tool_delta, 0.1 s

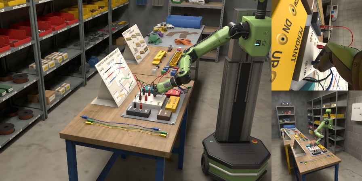R 141 819 1849, -46 64 62, -81 -1 -59, 0, tips 15 39 123, 15 61 126, 7 45 62, -10 43 56. Base. Camera 1676, 0 40 92, 100 -1 0

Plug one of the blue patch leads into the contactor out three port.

R503499504501500500500t505528487i507466483m500500500r500500500 B500500500
